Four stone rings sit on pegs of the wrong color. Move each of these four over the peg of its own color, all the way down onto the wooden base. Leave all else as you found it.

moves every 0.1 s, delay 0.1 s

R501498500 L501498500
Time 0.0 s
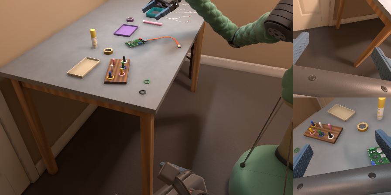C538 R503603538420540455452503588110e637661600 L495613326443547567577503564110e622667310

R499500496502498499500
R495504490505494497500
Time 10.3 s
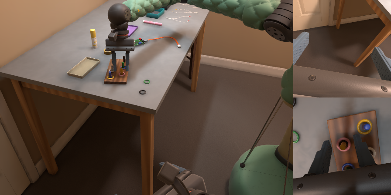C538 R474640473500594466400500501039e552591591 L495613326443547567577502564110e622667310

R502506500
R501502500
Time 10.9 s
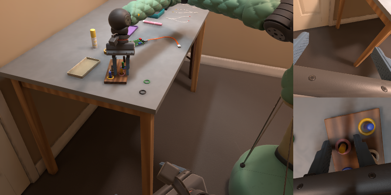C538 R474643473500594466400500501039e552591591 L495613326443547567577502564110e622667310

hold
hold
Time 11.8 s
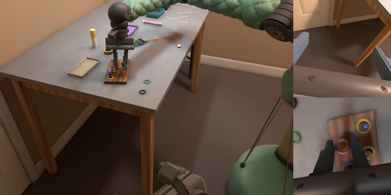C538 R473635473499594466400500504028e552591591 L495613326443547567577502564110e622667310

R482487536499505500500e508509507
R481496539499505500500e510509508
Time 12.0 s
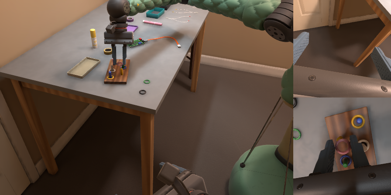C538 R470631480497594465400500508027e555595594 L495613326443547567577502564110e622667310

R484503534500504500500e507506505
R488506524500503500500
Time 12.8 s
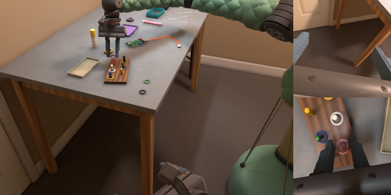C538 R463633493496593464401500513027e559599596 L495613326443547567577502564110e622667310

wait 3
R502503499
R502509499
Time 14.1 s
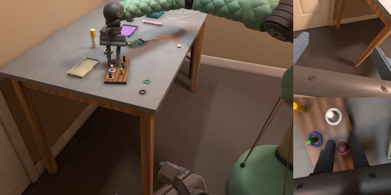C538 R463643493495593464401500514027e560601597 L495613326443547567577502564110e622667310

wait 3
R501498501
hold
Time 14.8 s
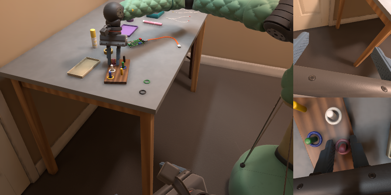C538 R463643493495593464401500514027e561601597 L495613326443547567577502564110e622667310

R501498499501499500512
hold
R502498500500500500500
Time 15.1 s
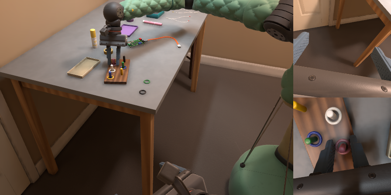C538 R463643493495593465401500513027e560601597 L495613326443547567577502564110e622667310

hold
hold
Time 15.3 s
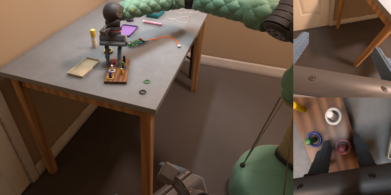C538 R463643493495593465401500513039e560601597 L495614326443547567577502564110e622667310

hold
hold
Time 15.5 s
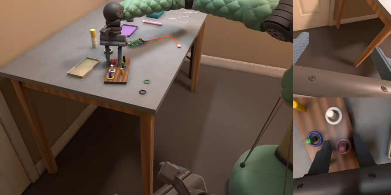C538 R463643493495593465401500513039e560601597 L495613326443547567577502564110e622667310

hold
R501491500500499500500
R502484500500498500500
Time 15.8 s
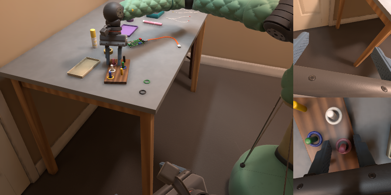C538 R463642493496593465401500513039e560601597 L495614326443547567577502564110e622667310

R502478500500498500500
R502476497500497500500
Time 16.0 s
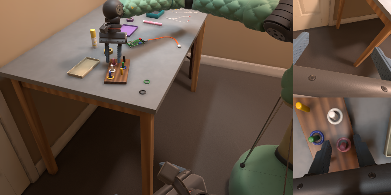C538 R463639493496593465401500512039e560600596 L495613326443547567577502564110e622667310

R502476488500496500500
R501479477500496500500
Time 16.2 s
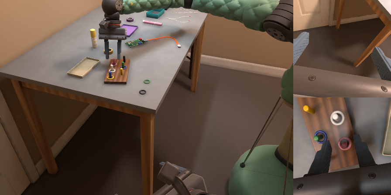C538 R463633491497593464400500508039e558598595 L495613326443547567577503564110e622667310

R501486466500496500500
R501494459500495500500
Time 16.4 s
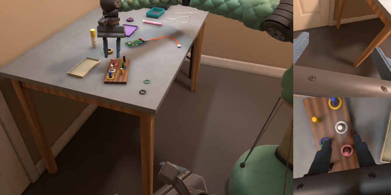C538 R463631486498593464400500506039e556596594 L495613326443547567577502564110e622667310

R501500458500495500500
R501503462500495501500e475470477
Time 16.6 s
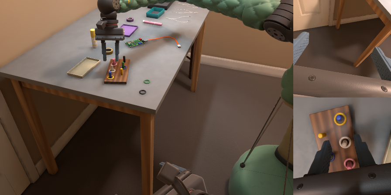C538 R463630475500594465400500502039e548586588 L495614326443547567577502564110e622667310

R501505471e480479480 L502498500
R501506482499498500500e486488486
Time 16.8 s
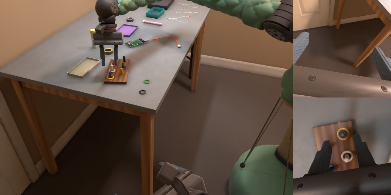C538 R463631470500594465400500499039e546583586 L495614326443547567577502564110e622667310

R501503492
R502500498500499500500
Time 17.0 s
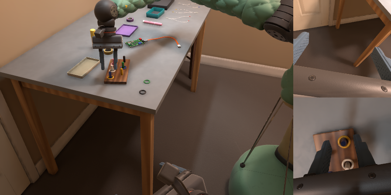C538 R462633467501593464400500498039e544581584 L495614326443547567577502564110e622667310

hold
hold
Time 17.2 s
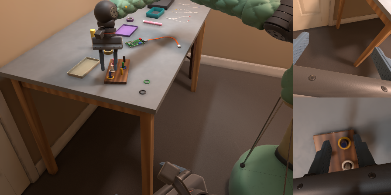C538 R462633467501593465400500498039e543581584 L495613326443547567577502564110e622667310

R501503500
R501509500
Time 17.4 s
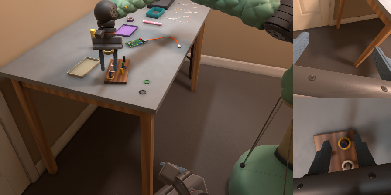C538 R462633466501593465400500498039e543581584 L495614326443547567577502564110e622667310

R501514500e495493494
R502514500
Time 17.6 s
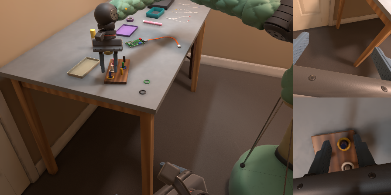C538 R462636466501593464400500498039e543581583 L495614326443547567577502564110e622667310

R502512500
R502511500
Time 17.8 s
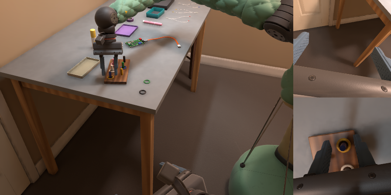C538 R462640466501593464400500498039e543580583 L495614326443547567577502564110e622667310

R501507500
hold
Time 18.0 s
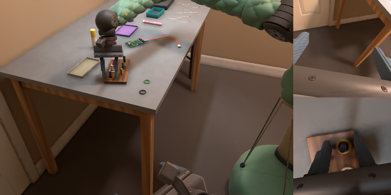C538 R463642467501593465400500498039e543580583 L495613326443547567577502564110e622667310

hold
R502498500
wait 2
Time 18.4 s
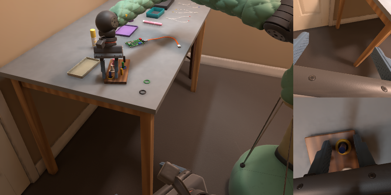C538 R462643467501593464400500498039e543580583 L495614326443547567577502564110e622667310

R501498500500500500483
hold
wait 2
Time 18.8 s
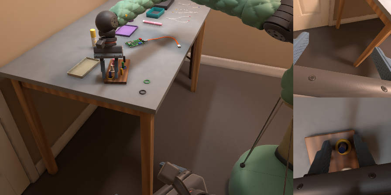C538 R462643467501593464400500498027e543580583 L495614326443547567577502564110e622667310

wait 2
R502497500
R502492500
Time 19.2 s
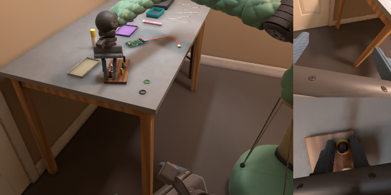C538 R462643467501593464400500498027e543580583 L495614326443547567577502564110e622667310

R501486500
R501481500500501500500
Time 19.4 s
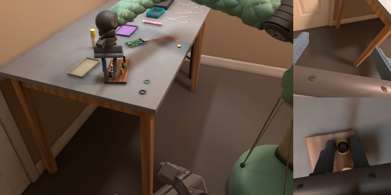C538 R462641467501593464400500498027e543580583 L495614326443547567577502564110e622667310

R503479500501501500500
R508477503501501500500
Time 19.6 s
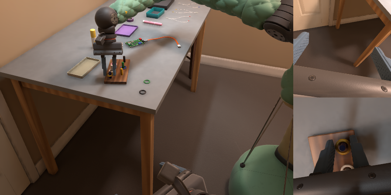C538 R462638467501593464400500498027e543580583 L495614326443547567577502564110e622667310

R513477506
R521486511500501500500
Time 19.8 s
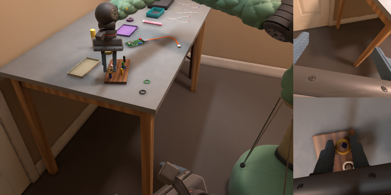C538 R464633467500594465400500499027e545581585 L495614326443547567577502564110e622667310

R525496514501502500500
R521504512
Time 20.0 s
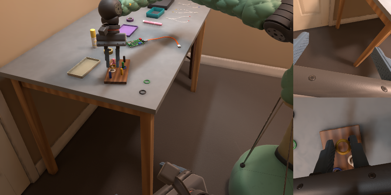C538 R469631470500594465400500500027e549587589 L495613326443547567577502564110e622667310

R514506507
R508504502
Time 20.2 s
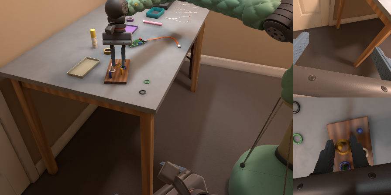C538 R473632472499594466400500501027e551590591 L495613326443547567577503564110e622667310

hold
hold
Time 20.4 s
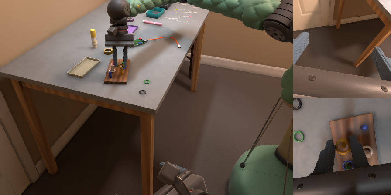C538 R474633472500594466400500501027e551590591 L495614326443547567577502564110e622667310

hold
R501504501
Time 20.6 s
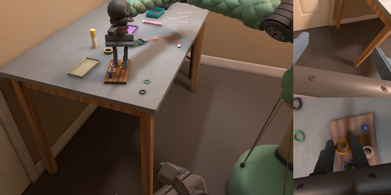C538 R474633472500594466400500501027e551590591 L495614326443547567577502564110e622667310

R501509501
R501513500
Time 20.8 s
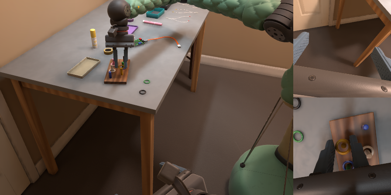C538 R474635473500594466400500501027e552590591 L495614326443547567577502564110e622667310

R501514500
R502514500
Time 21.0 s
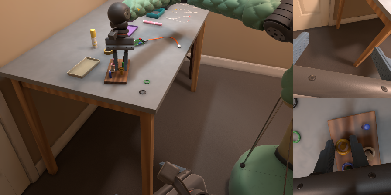C538 R473639473500594466400500501027e552591591 L495614326443547567577502564110e622667310

R502511500
R501506500
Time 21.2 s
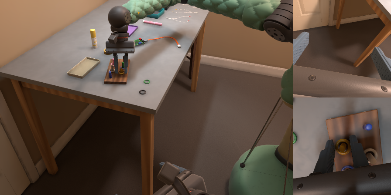C538 R474642473500594466400500501027e552591591 L495614326443547567577502564110e622667310

R501502500
hold
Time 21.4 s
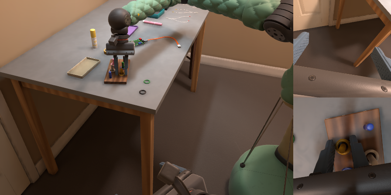C538 R473643473500594466400500501027e552591591 L495614326443547567577502564110e622667310

hold
R501498500500500500512
hold
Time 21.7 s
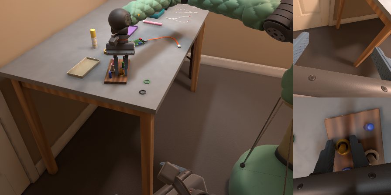C538 R474643473500594466400500501027e552591591 L495614326443547567577502564110e622667310

hold
hold
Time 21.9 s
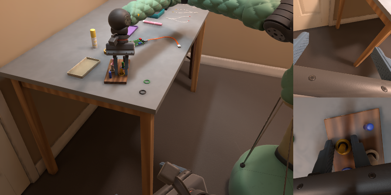C538 R473643473500594466400500501039e552591591 L495614326443547567577502564110e622667310

hold
hold
R502492500500501500500
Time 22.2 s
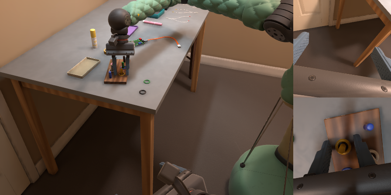C538 R473643473500594466400500501039e552591591 L495614326443547567577502564110e622667310

R501485500
R501480500500501500500
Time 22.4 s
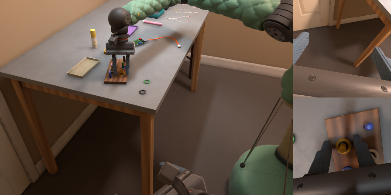C538 R474641473500594466400500502039e552591591 L495614326443547567577502564110e622667310

R501478501500502500500
R502477507500503500500
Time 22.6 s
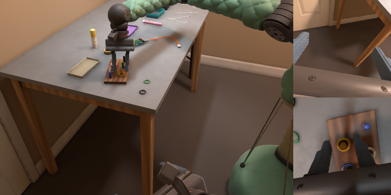C538 R473637473499594466400500503039e552591591 L495614326443547567577502564110e622667310

R502478515500503500500
R502488523500503500500
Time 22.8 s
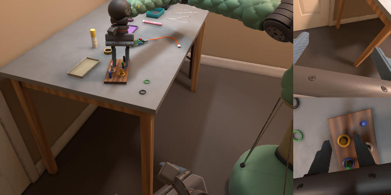C538 R473633475498594466400500505039e553592592 L495614326443547567577502564110e622667310

R502497528500503500500e513517509
R502504524500502500500e512513508
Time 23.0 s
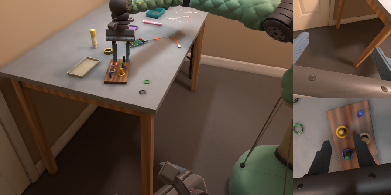C538 R474631482497594466400500508039e558599595 L495613326443547567577502564110e622667310

R502506515500502500500e507505505
R501503506e501500501
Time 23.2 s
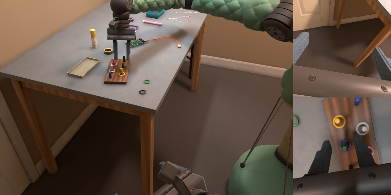C538 R474633485497594465400500509039e560601596 L495613326443547567577503564110e622667310

R501501502
R501498500
